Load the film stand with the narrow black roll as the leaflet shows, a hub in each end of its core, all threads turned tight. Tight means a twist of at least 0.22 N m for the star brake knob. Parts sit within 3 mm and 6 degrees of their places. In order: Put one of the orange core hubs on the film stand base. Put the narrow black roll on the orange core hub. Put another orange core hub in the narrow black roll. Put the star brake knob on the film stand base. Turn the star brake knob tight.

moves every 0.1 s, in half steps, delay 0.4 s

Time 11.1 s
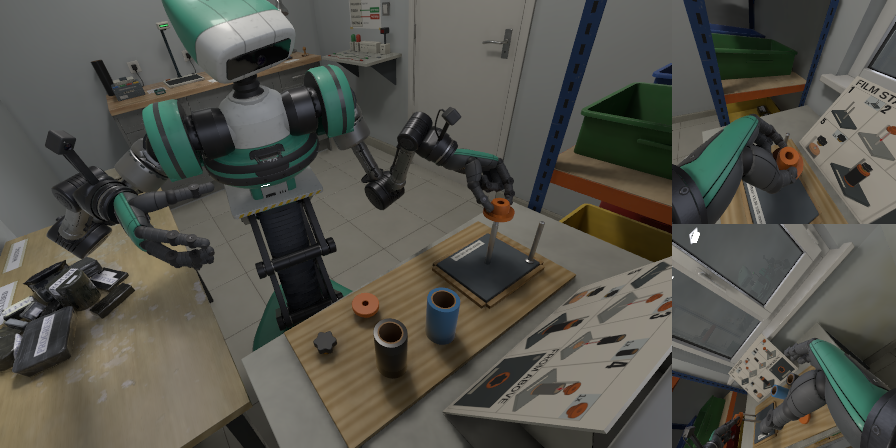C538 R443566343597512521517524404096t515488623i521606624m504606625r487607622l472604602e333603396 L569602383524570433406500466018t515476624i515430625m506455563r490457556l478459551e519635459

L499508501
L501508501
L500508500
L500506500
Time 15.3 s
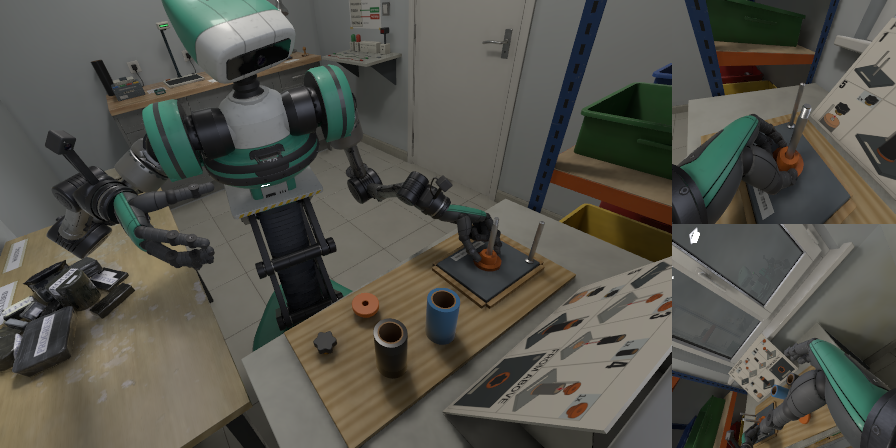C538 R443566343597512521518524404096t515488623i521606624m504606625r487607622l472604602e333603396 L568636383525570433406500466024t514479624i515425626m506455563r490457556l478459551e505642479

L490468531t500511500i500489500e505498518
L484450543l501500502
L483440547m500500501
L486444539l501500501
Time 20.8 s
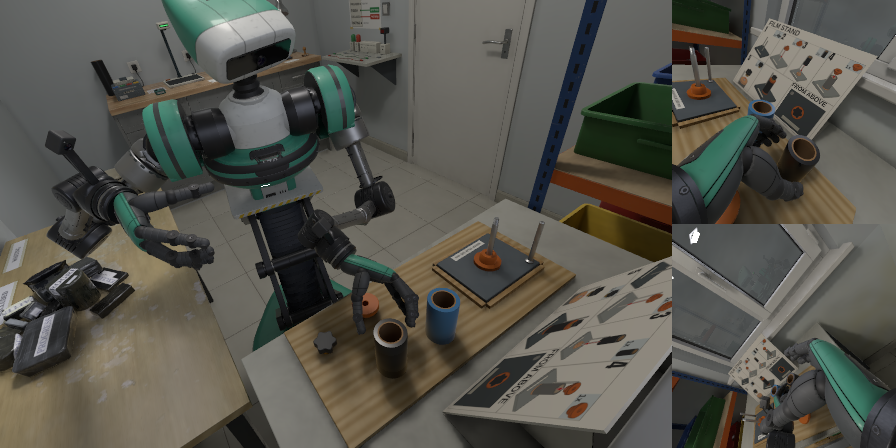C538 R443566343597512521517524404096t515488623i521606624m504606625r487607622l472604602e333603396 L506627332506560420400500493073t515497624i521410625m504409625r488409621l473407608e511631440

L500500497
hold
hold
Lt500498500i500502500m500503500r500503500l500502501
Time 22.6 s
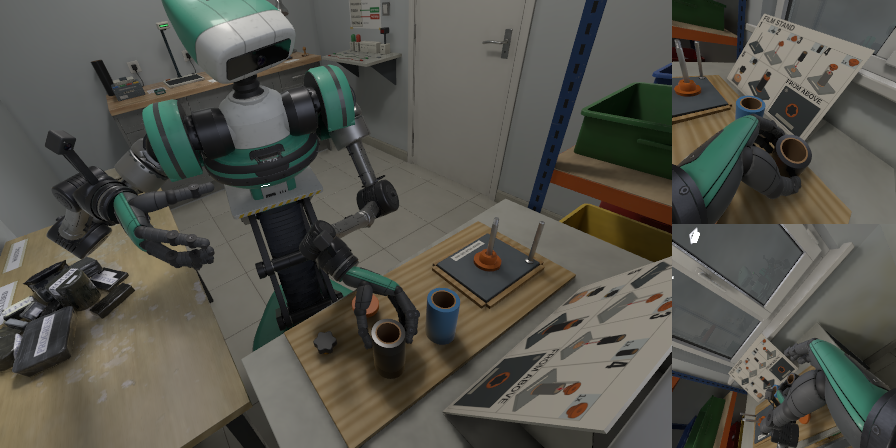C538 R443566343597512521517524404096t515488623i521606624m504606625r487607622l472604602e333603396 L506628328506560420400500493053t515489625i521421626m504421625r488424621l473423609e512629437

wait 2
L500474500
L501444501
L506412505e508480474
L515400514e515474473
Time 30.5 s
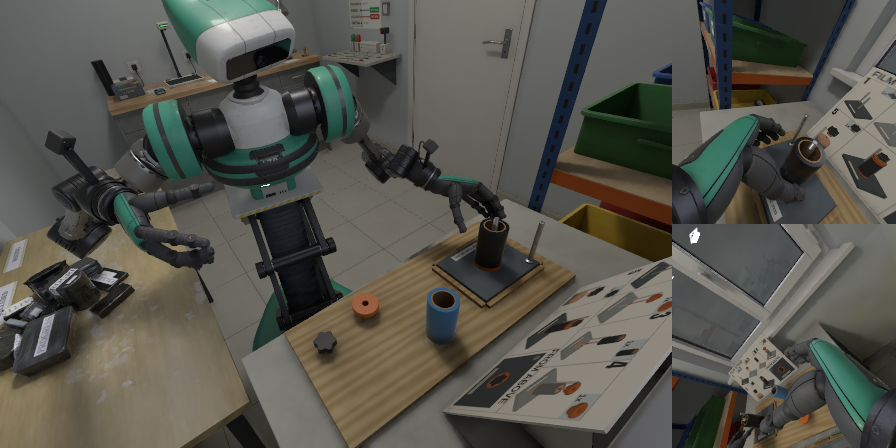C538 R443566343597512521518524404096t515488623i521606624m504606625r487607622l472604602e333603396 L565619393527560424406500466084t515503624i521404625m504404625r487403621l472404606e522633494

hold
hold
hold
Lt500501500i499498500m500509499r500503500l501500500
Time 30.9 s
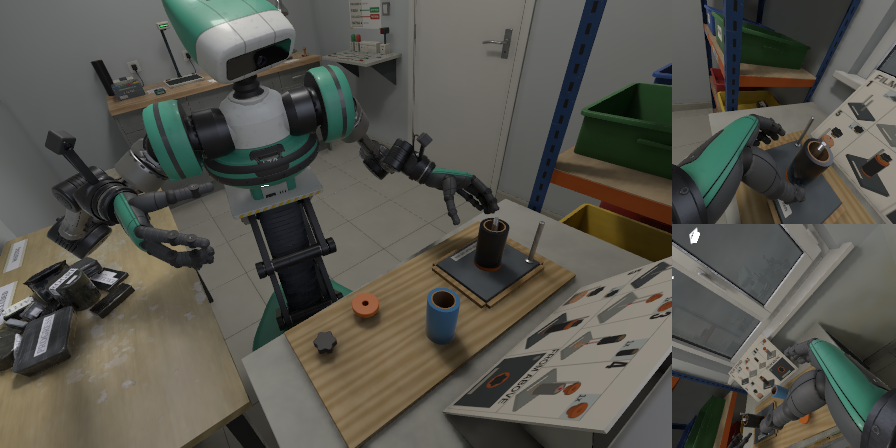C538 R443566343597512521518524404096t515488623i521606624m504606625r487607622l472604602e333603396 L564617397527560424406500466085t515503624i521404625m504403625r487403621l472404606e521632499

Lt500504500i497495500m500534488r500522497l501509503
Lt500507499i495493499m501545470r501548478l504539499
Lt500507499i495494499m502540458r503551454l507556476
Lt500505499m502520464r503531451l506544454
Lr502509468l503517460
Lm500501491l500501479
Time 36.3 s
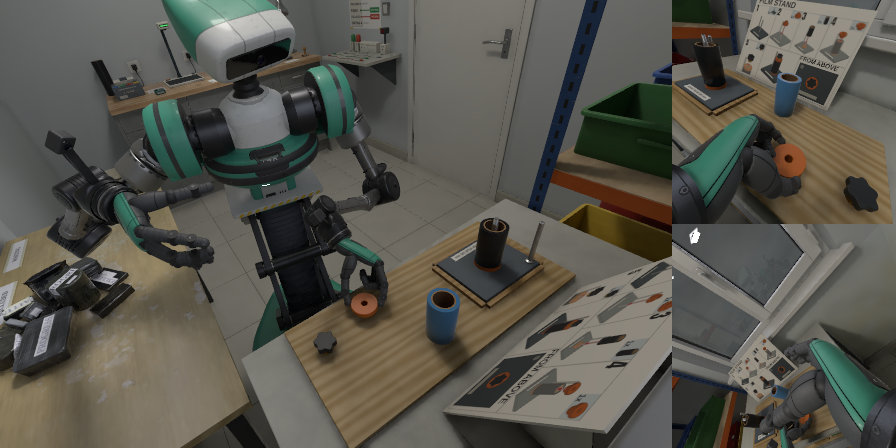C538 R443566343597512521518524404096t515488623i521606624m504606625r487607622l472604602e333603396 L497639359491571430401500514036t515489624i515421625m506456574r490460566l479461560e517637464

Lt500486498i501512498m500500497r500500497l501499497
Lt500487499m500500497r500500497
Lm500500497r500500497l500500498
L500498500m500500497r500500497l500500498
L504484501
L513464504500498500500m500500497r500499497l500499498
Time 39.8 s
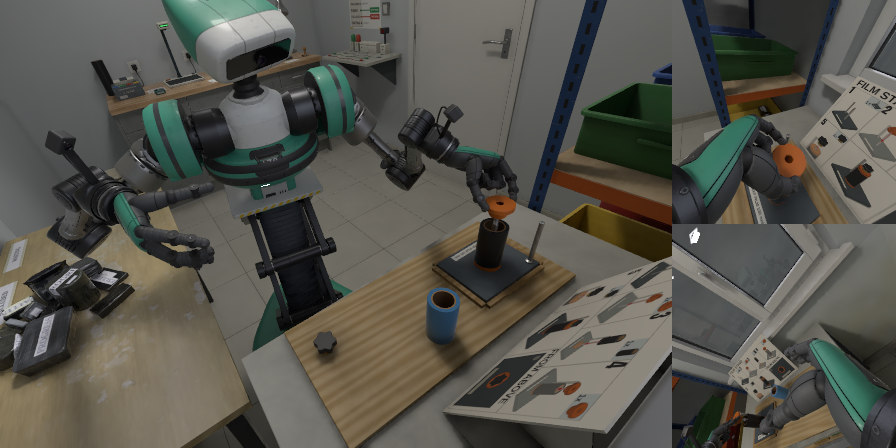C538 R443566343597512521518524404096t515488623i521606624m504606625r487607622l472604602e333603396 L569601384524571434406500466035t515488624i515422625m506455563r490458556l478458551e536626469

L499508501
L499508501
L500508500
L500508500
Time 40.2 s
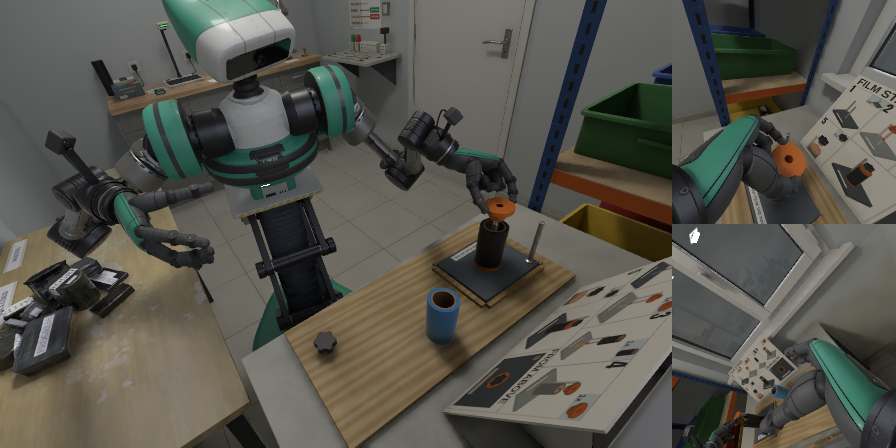C538 R443566343597512521518524404096t515488623i521606624m504606625r487607622l472604602e333603396 L569602383524571434406500466035t515488624i515422625m506455563r490458556l478458551e536627469

L500510500
L499510501
L500512500
L500512500
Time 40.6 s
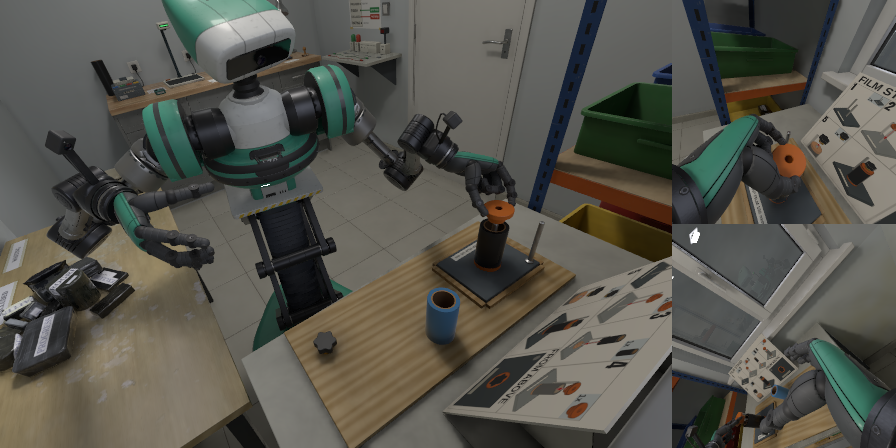C538 R443566343597512521518524404096t515488623i521606624m504606625r487607622l472604602e333603396 L569604383524571434406500466035t515488624i515422625m506455563r490458556l478458551e535627471

L500512500e500500511
L499510501
L499510501
L500510500
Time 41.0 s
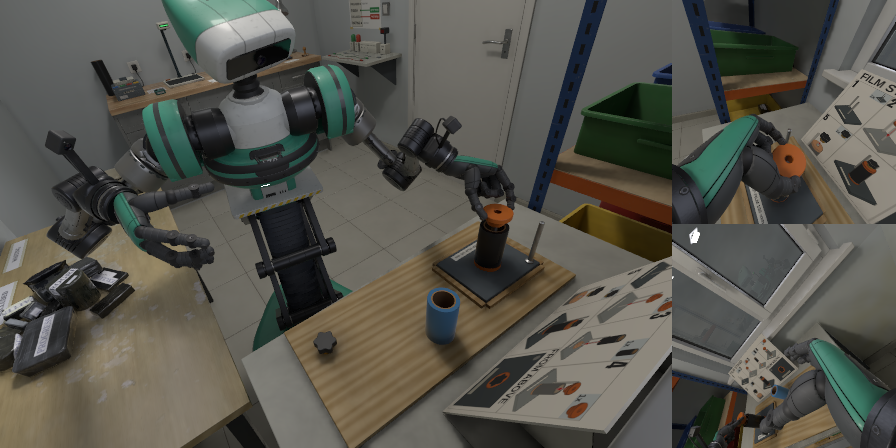C538 R443566343597512521518524404096t515488623i521606624m504606625r487607622l472604602e333603396 L569606383524571434406500466035t515488624i515422625m506455563r490458556l478458551e534628472

L500510500
L500512500
L500512500
L500512500
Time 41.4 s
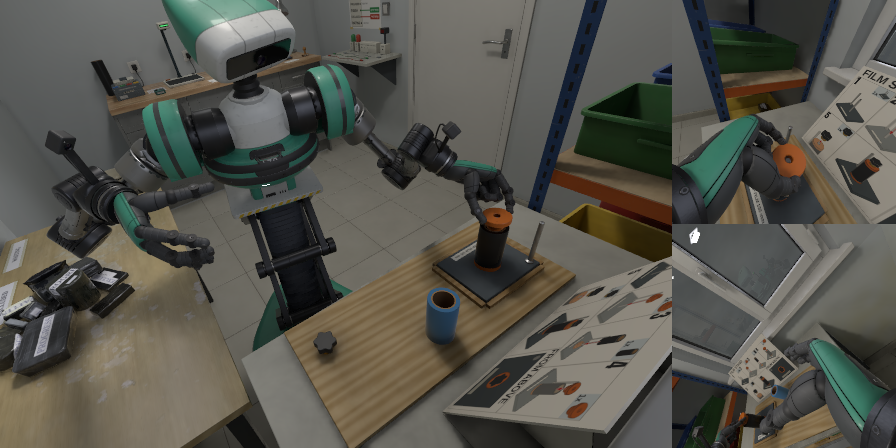C538 R443566343597512521518524404096t515488623i521606624m504606625r487607622l472604602e333603396 L569609384524571434406500466034t515488624i515422625m506455563r490458556l478458551e534628474

L499508501
L499506501
L500504500t502487499r500499500
hold
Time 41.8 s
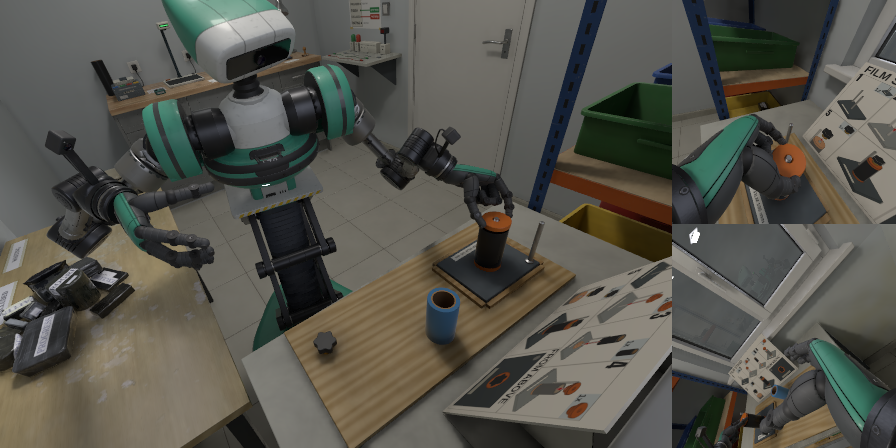C538 R443566343597512521518524404096t515488623i521606624m504606625r487607622l472604602e333603396 L569611383524571434406500466034t515488624i515422625m506455563r490458556l478458551e533629475

hold
Lt501488499i501511499
Lt500495500i500505500
Lt500501500i500499500
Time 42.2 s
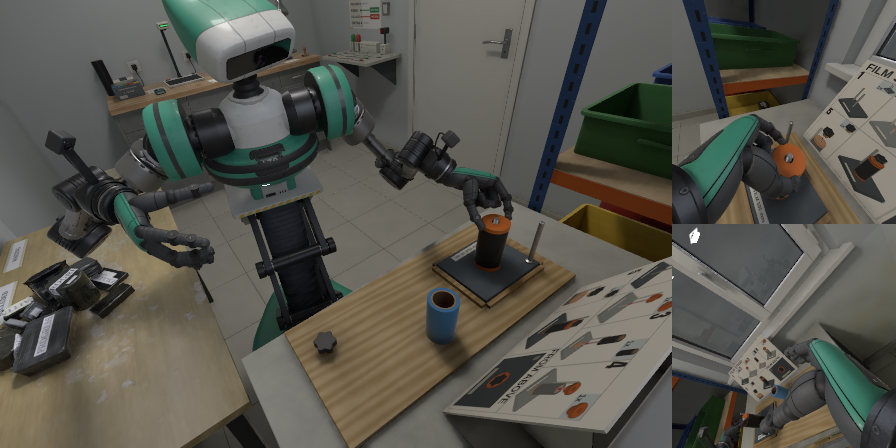C538 R443566343597512521518524404096t515488623i521606624m504606625r487607622l472604602e333603396 L569613383524571434406500466034t515488624i515422625m506455563r490458556l478458551e532629476

hold
Lt500502500i500499500
Lt500502500i500498500
Lt500504500i500496500
Li500494500m500501505r500502503l500502503
Lt500502500m500502507r500503504l500501503
Lm500502508r500502506l501502505
Lt499499500m500500506l500501502
Lm500499504l501502504
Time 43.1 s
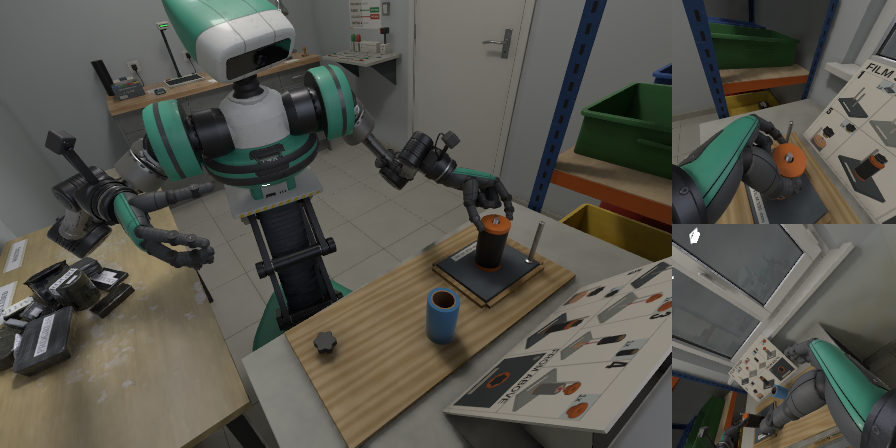C538 R443566343597512521518524404096t515488623i521606624m504606625r487607622l472604602e333603396 L569613383524571434406500466041t516492625i515417625m506455563r490457556l478458551e532629476

Lr500500502
Lr500500502
Lr500500502l500500502
Lt500502500i500498500r500500502
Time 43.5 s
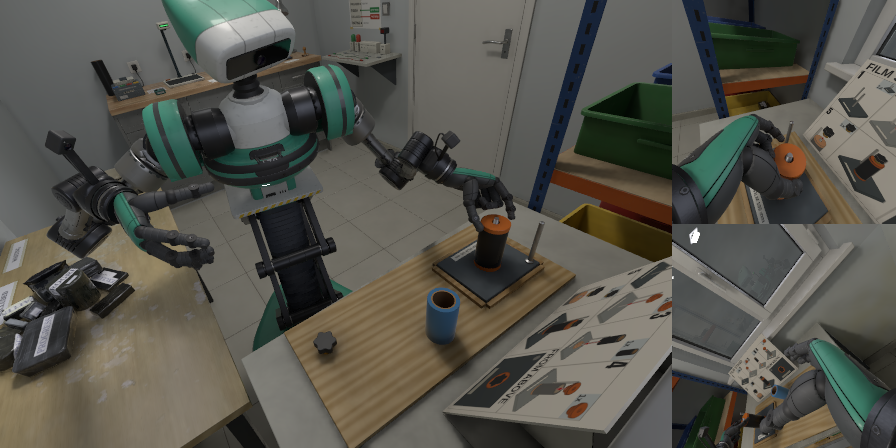C538 R443566343597512521518524404096t515488623i521606624m504606625r487607622l472604602e333603396 L569613383524571434406500466043t515493625i515414625m506457572r490460562l478460555e532629476

L495484511t500506500i500494500
L489462526t501500500i500501500
L481452529500502500500t500496500i500504500
L475460521501506499500t500496500i500504500e514490500
L465478503507516496500t500496500i500505500
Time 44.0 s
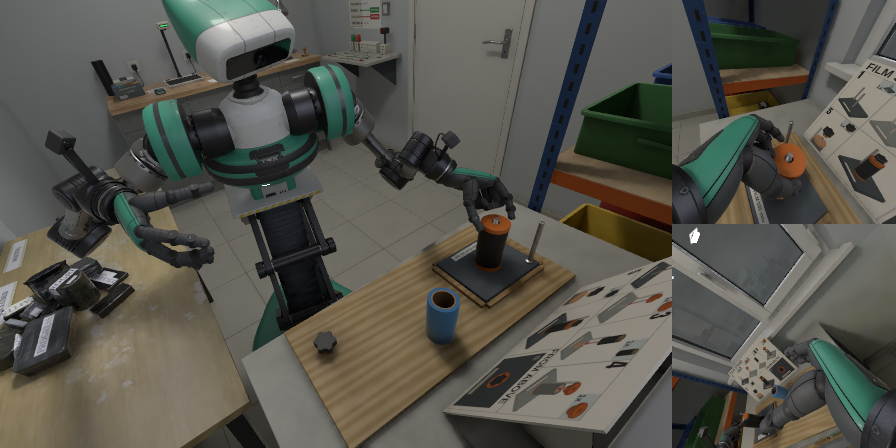C538 R443566343597512521517524404096t515488623i521606624m504606625r487607622l472604602e333603396 L569613383524571434406500466044t515493625i515413625m506456574r490460565l479461559e533629476

L456492486511526491500t500497500i500504500
L447504472514534491500t500497500
L441512466514536491500t500501500
L438514464515536490500t500496500i500506500m500500499r500500499l500499499
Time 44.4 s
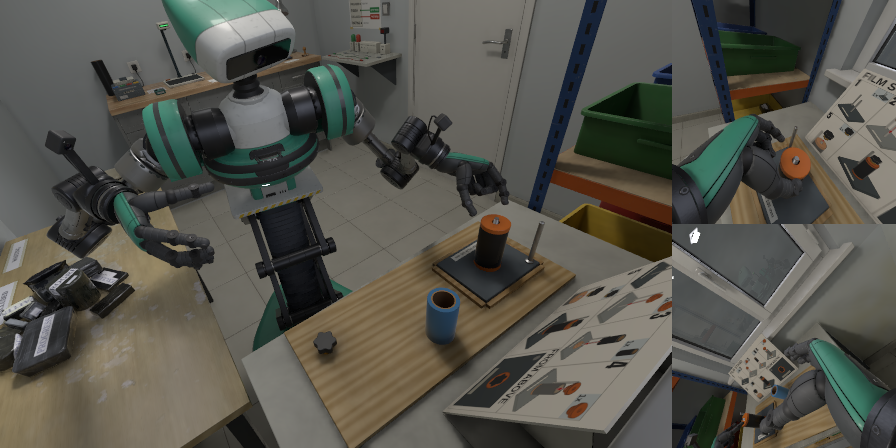C538 R443566343597512521518524404096t515488623i521606624m504606625r487607622l472604602e333603396 L564604388523571434405501469041t515492625i515415625m506456574r490460566l478461559e535628476

L438516461515536490500t500498500i500501500m500500501r500500501l501500500e512490490
L438516461515536490500t500497500i500503500m500500501r500499500e514488485
L438516461514538491500t500500499i500497500r500500501l500500501
L439514462514536491500t500501500
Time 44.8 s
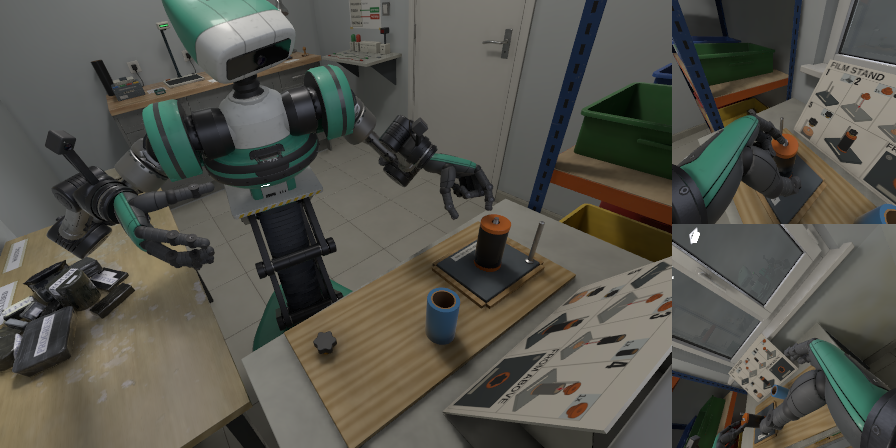C538 R443566343597512521517524404096t515488623i521606624m504606625r487607622l472604602e333603396 L555605384514576436401508489037t515490625i515418626m506456574r490460566l478461559e536627476

L437514462514536491500t500501500
L437514462515536490500
L438516461515536490500
L438516461515536492500e502492463
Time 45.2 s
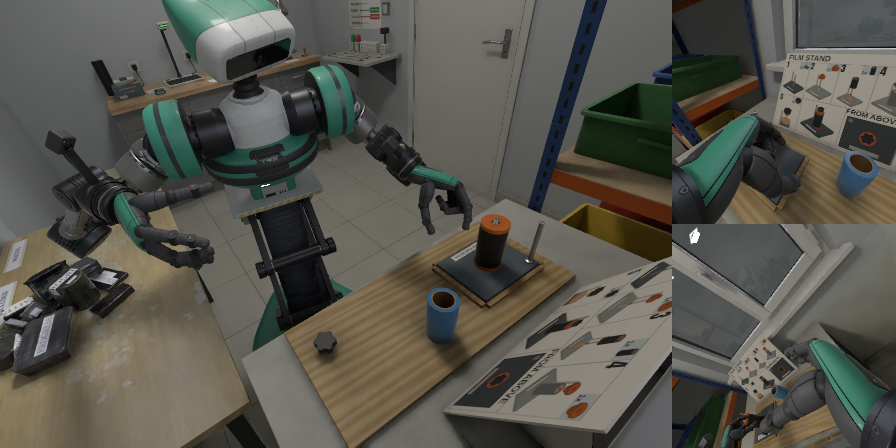C538 R443566343597512521517524404096t515488623i521606624m504606625r487607622l472604602e333603396 L540609375503583444403517519034t515487624i515420626m506456574r490460566l479461559e538625471

L438516461515536492500
L438514461514538491500
L435514461514538491500
L437516462514536491500
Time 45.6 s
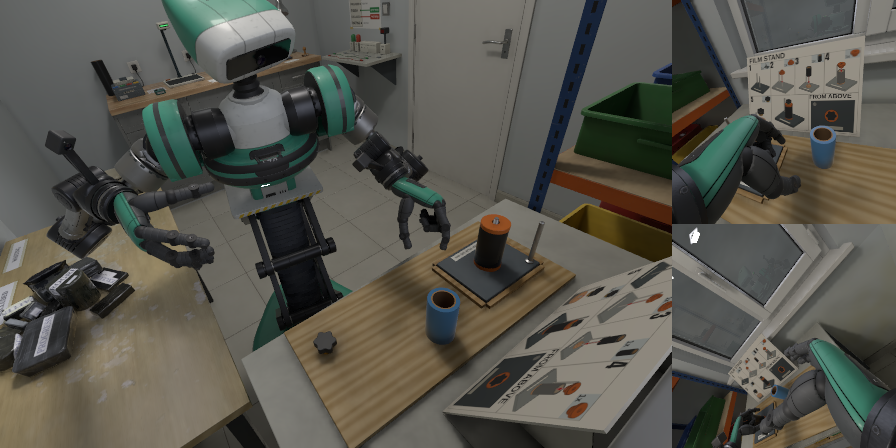C538 R443566343597512521517524404096t515488623i521606624m504606625r487607622l472604602e333603396 L526613367497588453413520545036t515488624i515419626m506456574r490460566l478461560e538624463

L435516461514536491500
L436516460515536490500
L436514460515536490500
L437514462514536491500
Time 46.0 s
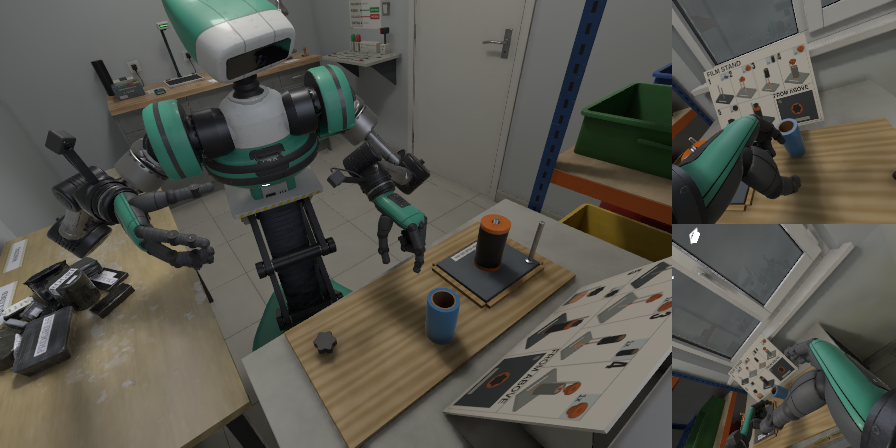C538 R443566343597512521517524404096t515488623i521606624m504606625r487607622l472604602e333603396 L515616360492593464427520566036t515488624i515419626m506456574r490460566l478461560e537623457

L437516462514536491500e483484451
L435516461514536491500e480482448
L435516461514536491500
L435516461514534491500
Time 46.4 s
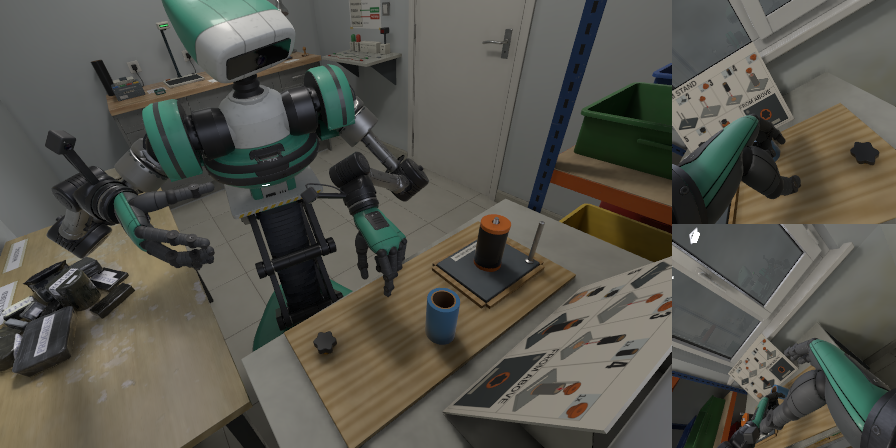C538 R443566343597512521517524404096t515488623i521606624m504606625r487607622l472604602e333603396 L501620352492597477448516584036t515488624i515419626m506456574r490460566l478461560e534621446

L438516461514534491500
L448516468513530493500
L463518479508526494500
L477524487506516497500
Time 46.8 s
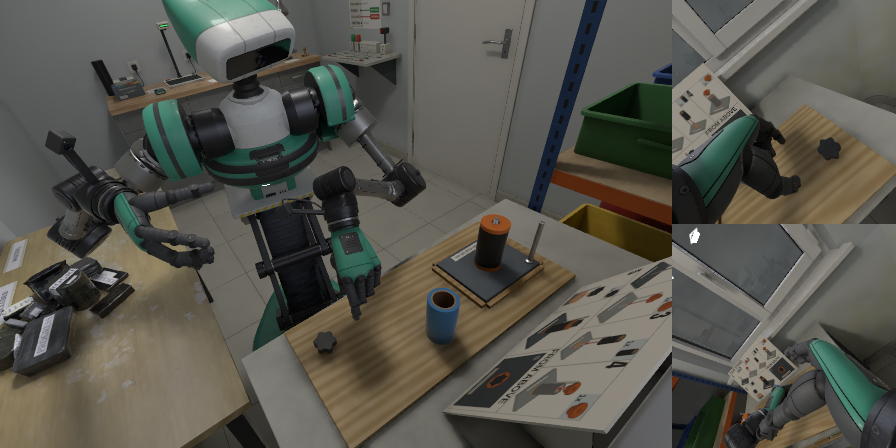C538 R443566343597512521517524404096t515488623i521606624m504606625r487607622l472604602e333603396 L486624344495599490475508597036t515488624i515419626m506456574r490460566l478461560e527617432

L487532493
L493526496
L497516500
hold
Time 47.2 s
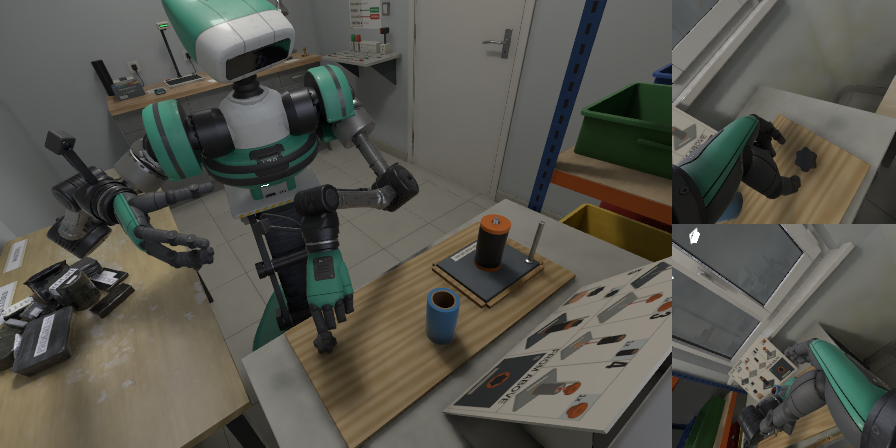C538 R443566343597512521517524404096t515488623i521606624m504606625r487607622l472604602e333603396 L477627338499600500496500600036t515488624i515419626m506456574r490460566l478461560e522614426

L500500500
hold
hold
L500516500499500499500
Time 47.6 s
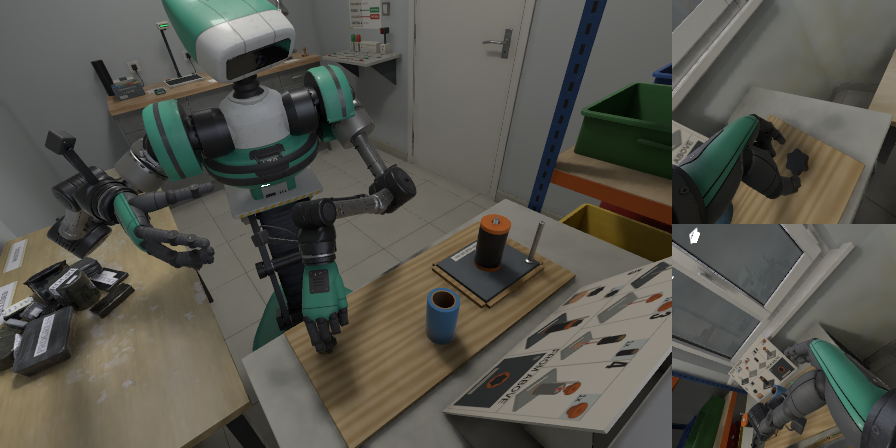C538 R443566343597512521517524404096t515488623i521606624m504606625r487607622l472604602e333603396 L475632337499600500497500600036t515488624i515419626m506456574r490460566l478461560e521616426

L499530501
L499536501
L499530499500502500500
L499520499
hold
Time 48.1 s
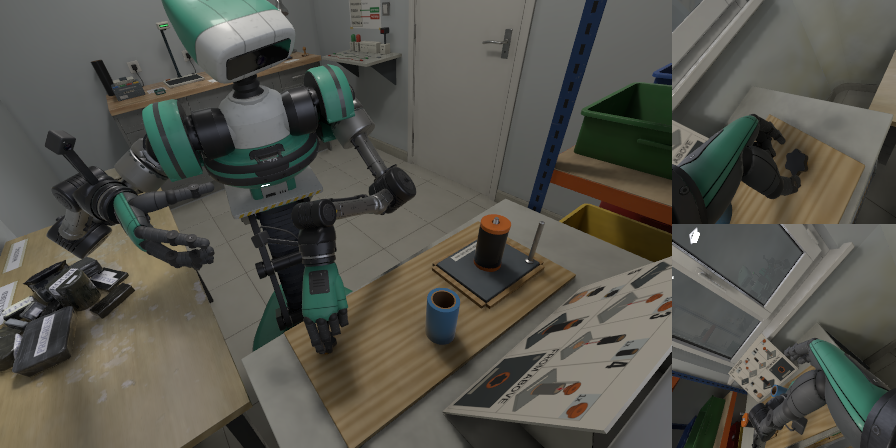C538 R443566343597512521518524404096t515488623i521606624m504606625r487607622l472604602e333603396 L475633337500600500497500600036t515488624i515419626m506456574r490460566l478461560e521616427

L499502501
Lt500497500i500503500
Lt500495500i500505500
Lt500495500i500505500
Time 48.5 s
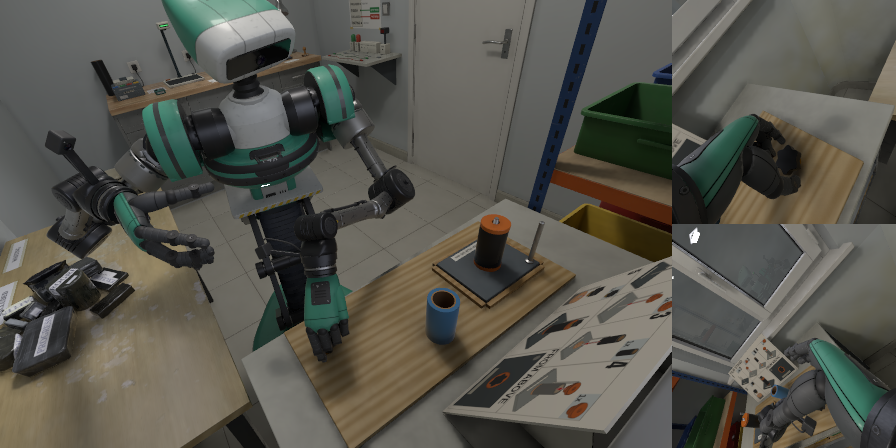C538 R443566343597512521517524404096t515488623i521606624m504606625r487607622l472604602e333603396 L475639337500600500498500600036t515488624i515419626m506456574r490460566l478461560e521618428

Lt500496500i500505500
Lt500496500i500505500
Lt500496500i500506500
Lt500496500i500506500
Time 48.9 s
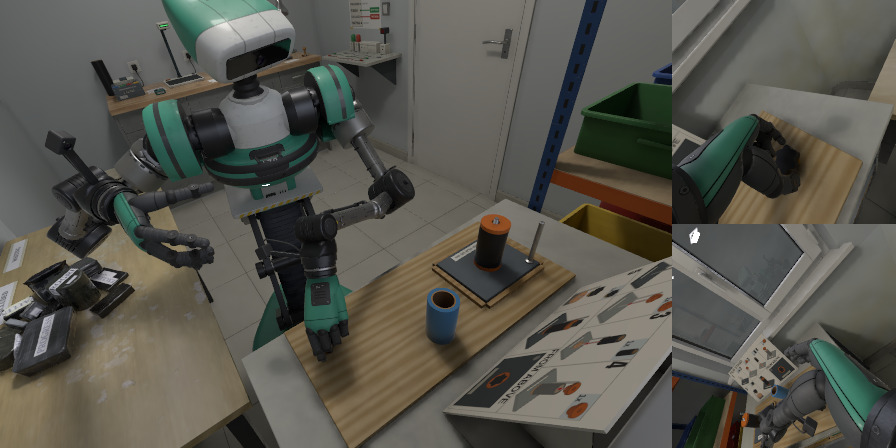C538 R443566343597512521518524404096t515488623i521606624m504606625r487607622l472604602e333603396 L475640337500600500498500600031t515485624i515422626m506456574r490460566l478461560e521618429

Lt500501500i500501500
Lt500496499i500505499m500500499r500500499l501500499
Lt501491499i501509498m500500497r500500497l501500497
Lt501488498i501512497
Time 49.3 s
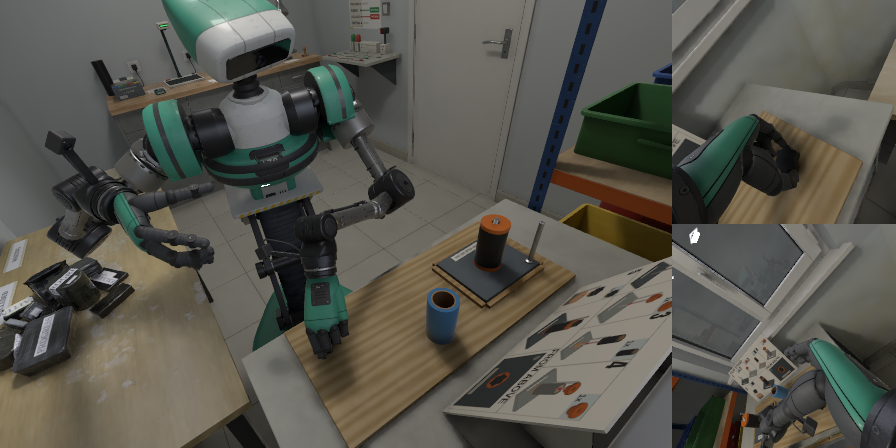C538 R443566343597512521518524404096t515488623i521606624m504606625r487607622l472604602e333603396 L475640337500600500498500600025t515481625i515427626m506456574r490460566l478461560e521618429

Lm500500497r500500497l501500497
Lt500488498i501512498m500500497r500500497l501500497
Lm500500497r500500497
Lt501488498m500500497r500500497l500500498
L503496500m500500497r500500497l500500498
L509478503
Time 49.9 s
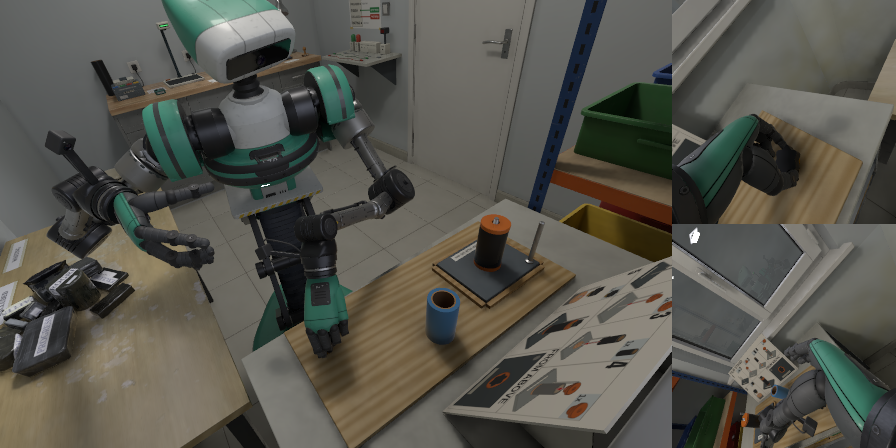C538 R443566343597512521518524404096t515488623i521606624m504606625r487607622l472604602e333603396 L475640337500600500498500600022t515480624i515429625m506456571r490460563l479461556e521618429

L517460508m500500497r500499498l500499498
L537452519499502499500
L560454529500504500500m500500497r499499498e549484521
L580454537500506500500
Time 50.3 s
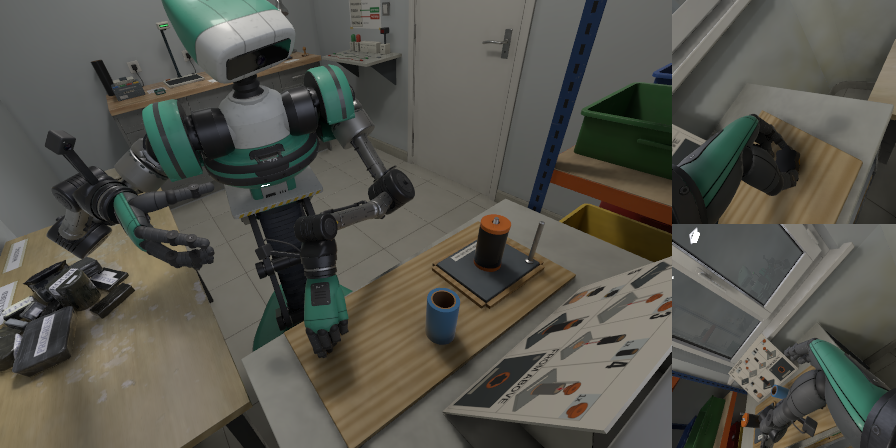C538 R443566343597512521518524404096t515488623i521606624m504606625r487607622l472604602e333603396 L475640337500600500498500600023t515480624i515429626m506456567r491460560l479461554e521618429

L589450540500506500500m500499498r499499499l500499499
L589450542501506499500
L589450542503506500500
L589450542501506501500r500498499l500499500
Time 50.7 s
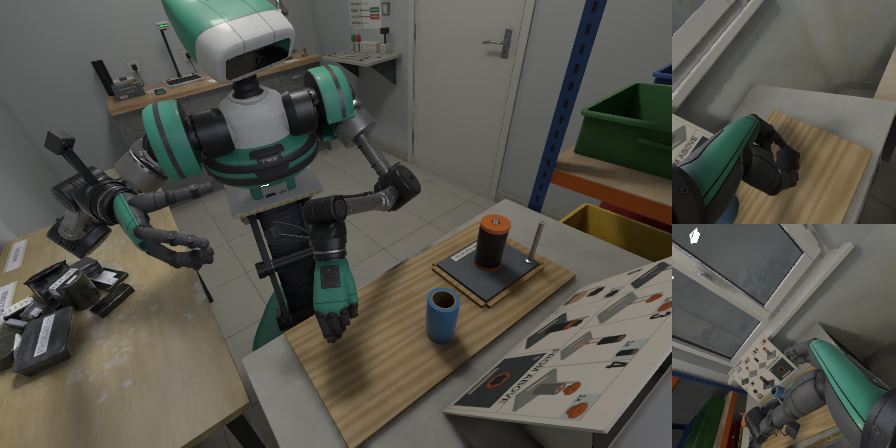C538 R443566343597512521518524404096t515488623i521606624m504606625r487607622l472604602e333603396 L484630341500600499500501600023t515480624i515429626m506456564r490459557l479460552e530615433

L592450542500506500500
L591450544500506500500
L591450544503506500500
L589450542503506500500
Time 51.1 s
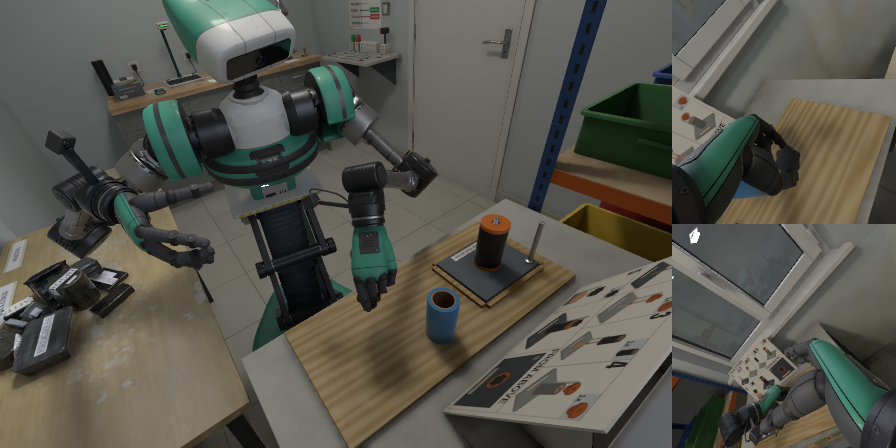C538 R443566343597512521518524404096t515488623i521606624m504606625r487607622l472604602e333603396 L500621349501600499504500600023t515480624i515429626m506455562r490459557l478459551e539612440

L590452541500506500500
L590454541500506500500
L593458544500506500500
L595462545500506500500
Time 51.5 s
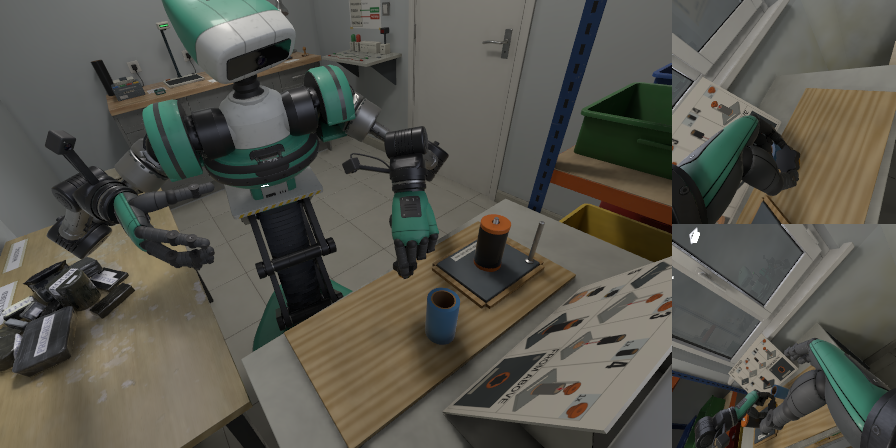C538 R443566343597512521518524404096t515488623i521606624m504606625r487607622l472604602e333603396 L521610359500600500509500600023t515480624i515429626m506455562r490457556l478458551e550606452

L596470547501506499500
L596478547501506499500
L596488547501506501500t500488498
L585498541501506501500
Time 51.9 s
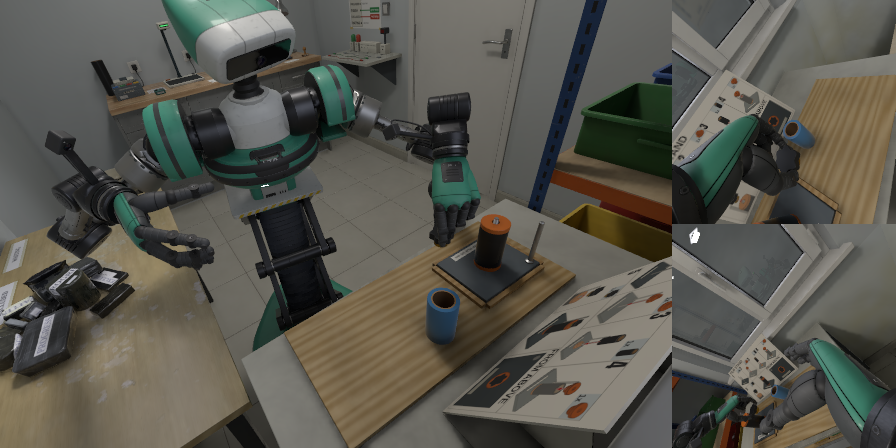C538 R443566343597512521518524404096t515488623i521606624m504606625r487607622l472604602e333603396 L540601368500600499513501599023t515480624i515429626m506455562r490457556l478458551e555600462

L569506535501506499500
L543514521
L520520511
L506518503
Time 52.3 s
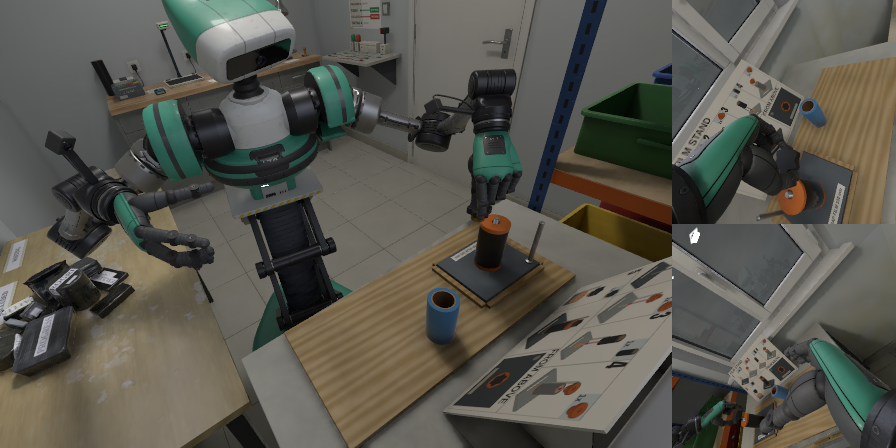C538 R443566343597512521518524404096t515488623i521606624m504606625r487607622l472604602e333603396 L558597377500600499517501599023t515480624i515429626m506455562r490457556l478458551e558597468

hold
L500502500
hold
hold
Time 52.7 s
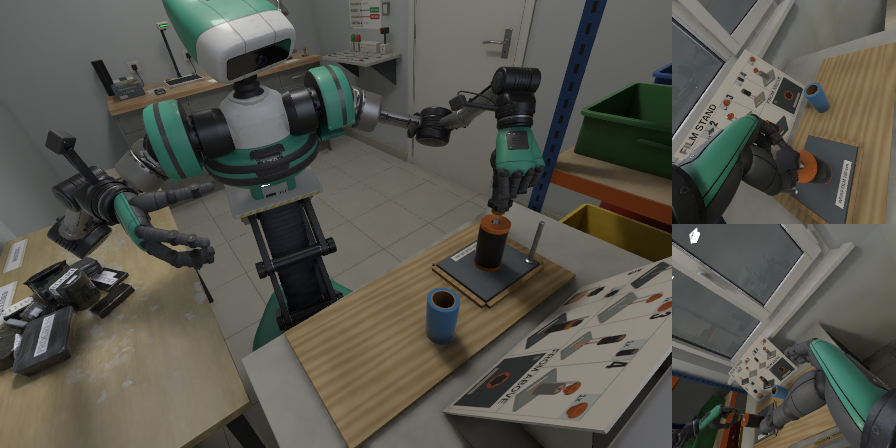C538 R443566343597512521518524404096t515488623i521606624m504606625r487607622l472604602e333603396 L568600382500600500520500598023t514480624i515429626m506455562r490457556l478458551e558596473

hold
L499500501
L496502502
L496506502
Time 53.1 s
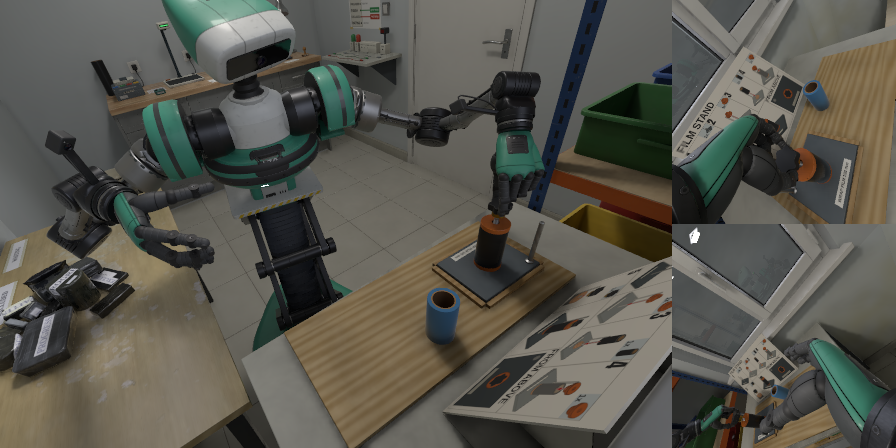C538 R443566343597512521517524404096t515488623i521606624m504606625r487607622l472604602e333603396 L568601382501600500520500598023t514480624i515429626m506455562r490457556l478458551e558596474

L497508500
L500508500
L500506500
L500506500
L499506501
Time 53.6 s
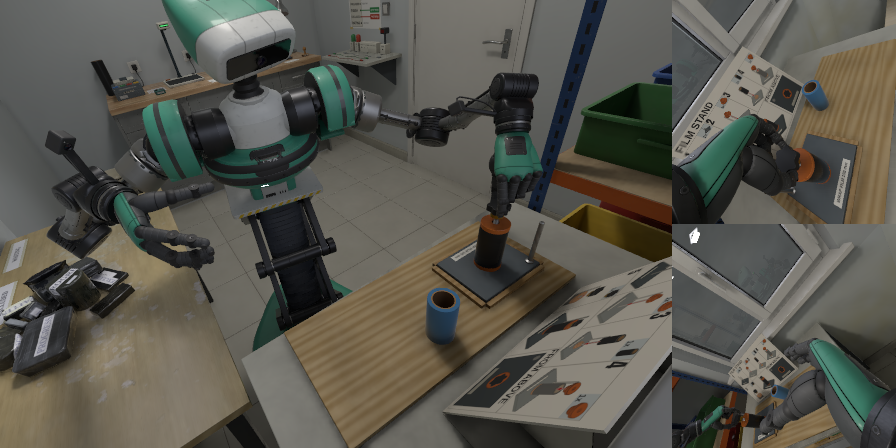C538 R443566343597512521518524404096t515488623i521606624m504606625r487607622l472604602e333603396 L568602382501600500520500598023t514480624i515429626m506455562r490457556l478458551e558597474

L499506501
L500506500
L500506500
hold
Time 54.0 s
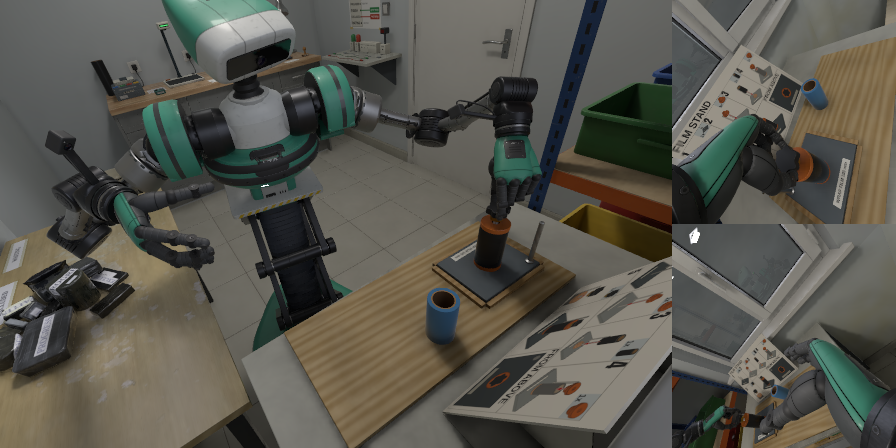C538 R443566343597512521517524404096t515488623i521606624m504606625r487607622l472604602e333603396 L568604382501600500520500598023t514480624i515429626m506455562r490457556l478458551e558597475

L500498500
hold
hold
hold
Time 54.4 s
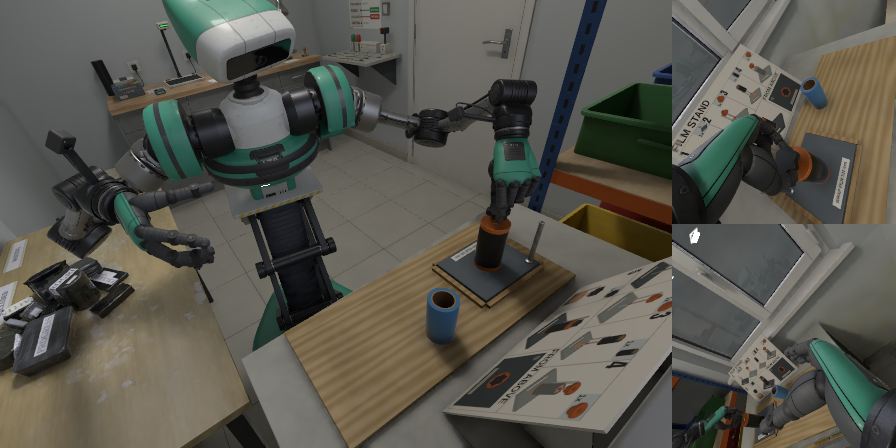C538 R443566343597512521518524404096t515488623i521606624m504606625r487607622l472604602e333603396 L568605382501600500520500598023t514480624i514429626m506455562r490457556l478458551e557598475

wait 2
L497500500500518500500
L497500500500534500500
L497500500499540501500
L497500500500540500500
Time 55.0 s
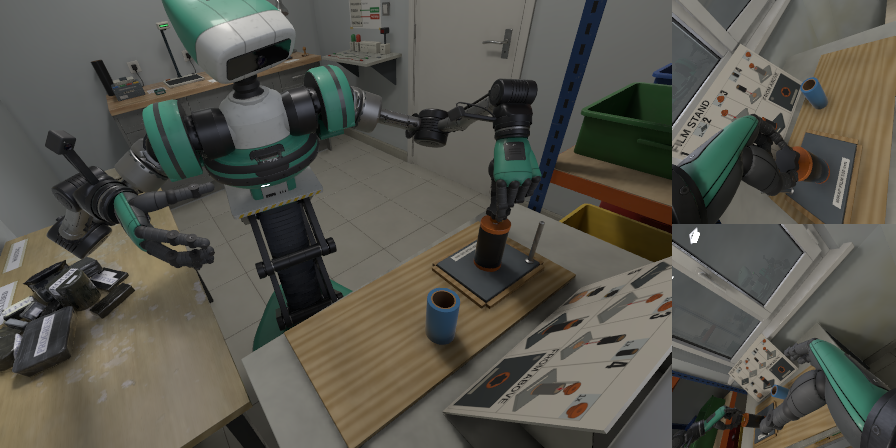C538 R443566343597512521518524404096t515488623i521606624m504606625r487607622l472604602e333603396 L568605382501600500520500598023t514480624i515429626m506455562r490457556l478458551e557598475

L497500500501540501500
L497500500501538501500t501491498i502509498
L497500500500526500500t500497500i500503500
Lt501500500i500499500
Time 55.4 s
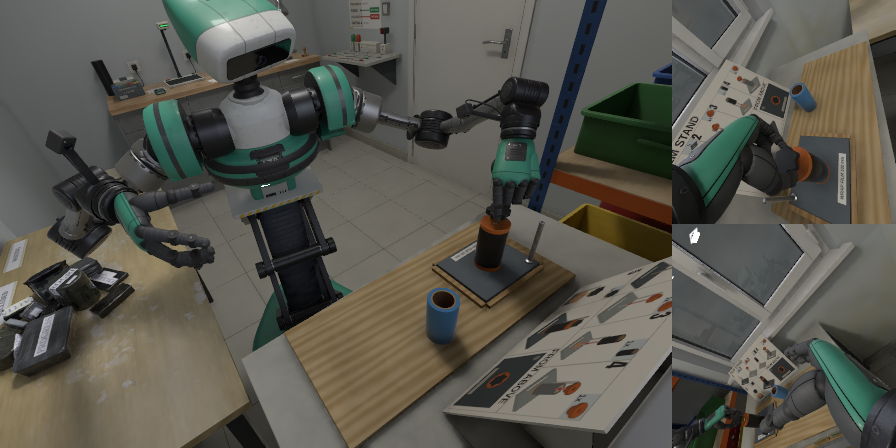C538 R443566343597512521517524404096t515488623i521606624m504606625r487607622l472604602e333603396 L568605382501600499541500591023t514480624i514429626m506455562r490457556l478458551e557598472

Lt500501500i500498500
Li500497500
Lt500501500i500497500
Lt501504500i500493500m500501502r500501501l500501501
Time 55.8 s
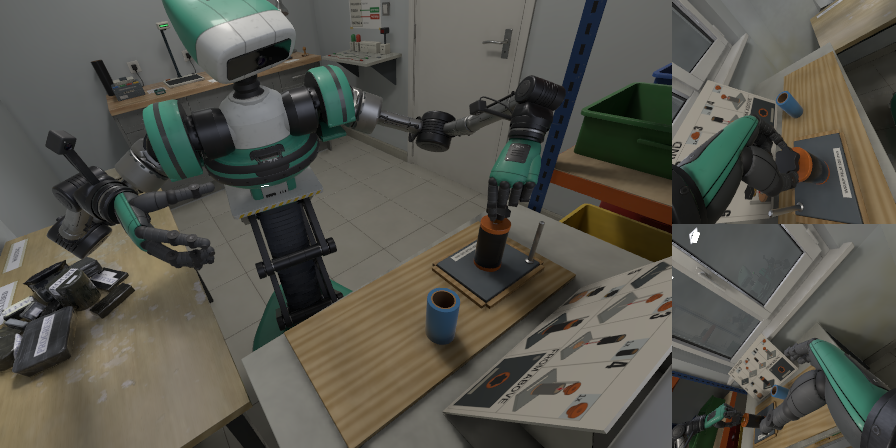C538 R443566343597512521517524404096t515488623i521606624m504606625r487607622l472604602e333603396 L568605382501600500560500580025t514483625i514429626m506455562r490457556l478458551e557597467

Lt501510500i500489500m500501506r500501502l500500503
L500498500t501512500i501488500m500501508r500502506l500501504
Lt500507500m500501507r500501504l501502506
Lt500502500m500500506
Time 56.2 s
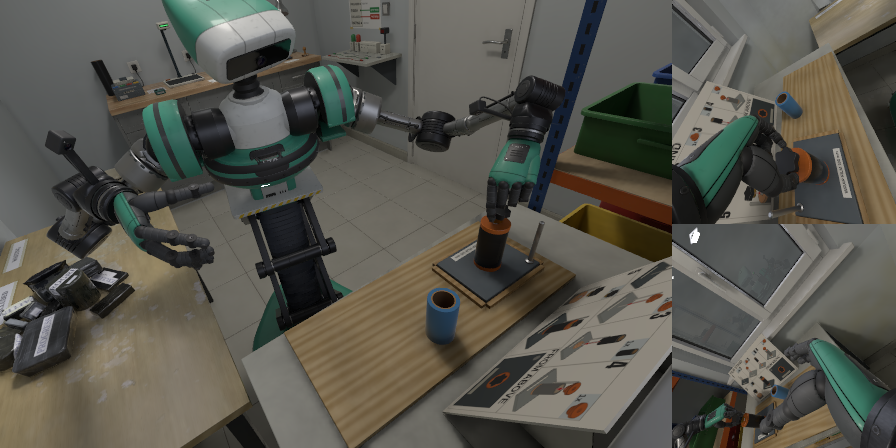C538 R443566343597512521517524404096t515488623i521606624m504606625r487607622l472604602e333603396 L567605382501600500560500580030t514485625i514425626m506455563r490457556l478458551e557597467

Lr500502503l500500502
Lr500502503l500500502
Lm500500501r500501503
hold
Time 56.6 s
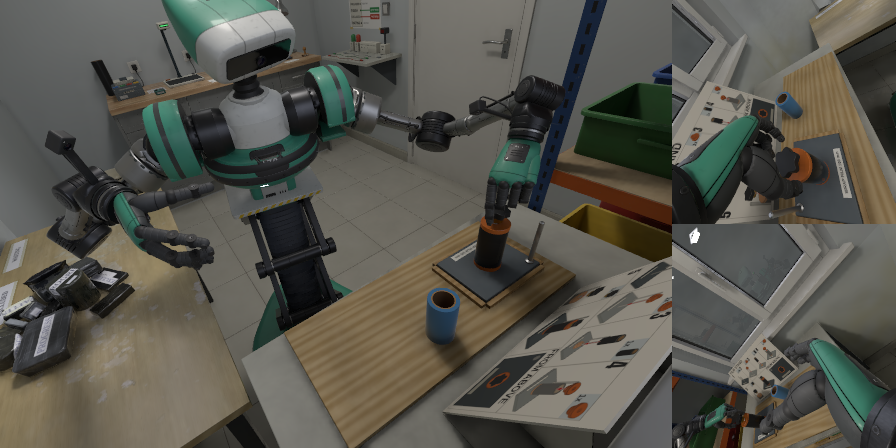C538 R443566343597512521517524404096t515488623i521606624m504606625r487607622l472604602e333603396 L567605382501600500560500580045t515495625i515413626m506457572r490459561l478460557e557597467

Lr500499501
Lr500499501l501501501
L503500503r500499501
L512498514
L519498526500500503500
L513498539
